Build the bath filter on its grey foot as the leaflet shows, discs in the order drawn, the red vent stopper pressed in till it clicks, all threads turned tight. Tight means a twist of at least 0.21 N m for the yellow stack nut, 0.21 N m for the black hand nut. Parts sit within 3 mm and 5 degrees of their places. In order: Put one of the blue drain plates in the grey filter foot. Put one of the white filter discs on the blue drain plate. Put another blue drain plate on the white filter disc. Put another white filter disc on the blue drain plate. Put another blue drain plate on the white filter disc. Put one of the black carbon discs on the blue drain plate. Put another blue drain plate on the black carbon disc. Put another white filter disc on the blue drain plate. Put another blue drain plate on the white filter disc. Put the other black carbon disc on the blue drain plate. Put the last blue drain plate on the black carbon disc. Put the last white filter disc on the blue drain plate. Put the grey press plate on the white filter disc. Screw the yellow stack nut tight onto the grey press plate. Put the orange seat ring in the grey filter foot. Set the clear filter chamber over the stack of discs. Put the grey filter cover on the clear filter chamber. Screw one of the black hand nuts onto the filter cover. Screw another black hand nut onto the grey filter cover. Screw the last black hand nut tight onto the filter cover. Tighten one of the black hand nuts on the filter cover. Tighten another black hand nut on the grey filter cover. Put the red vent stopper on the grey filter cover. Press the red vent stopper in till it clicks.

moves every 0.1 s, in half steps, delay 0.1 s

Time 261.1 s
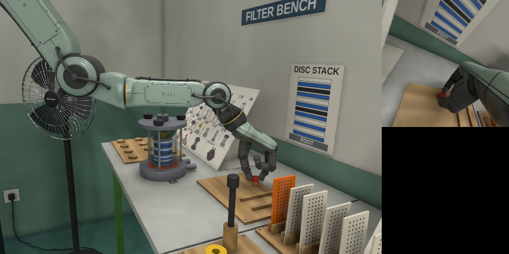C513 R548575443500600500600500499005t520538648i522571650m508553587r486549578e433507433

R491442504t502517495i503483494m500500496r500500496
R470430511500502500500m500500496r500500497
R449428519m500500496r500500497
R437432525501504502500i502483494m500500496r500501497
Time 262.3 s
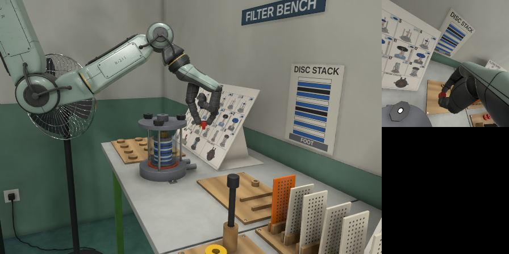C513 R506536460501600500600499492004t519538648i522571650m508554577r486551568e402519437

R413456535499506503500
R411460535
R411466535502504504500
R425488529502504504500t503517494
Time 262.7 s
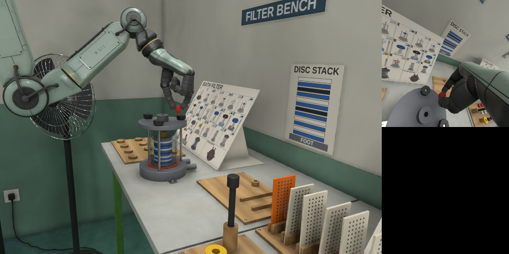C513 R487527467501600500599499488005t519538648i522571650m508554576r486551567e393521437

R446512521
R470516511499502503500
R489508505
hold
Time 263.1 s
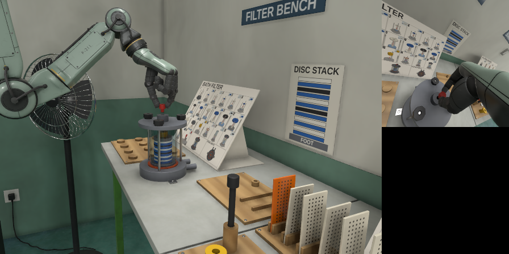C513 R479529470501600499599499486005t519539648i522571650m508554576r486551567e388521435

hold
hold
R500504500
R502508499
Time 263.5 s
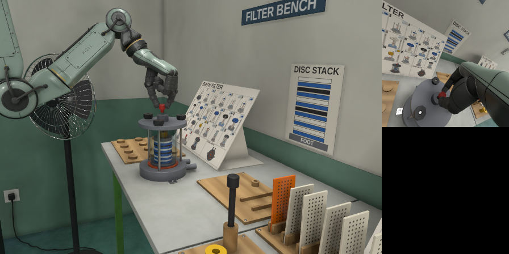C513 R479529470500600499599500486005t519539648i522571650m508554576r486551567e388521435

R502512499
R500512500
R500512500
R500510500
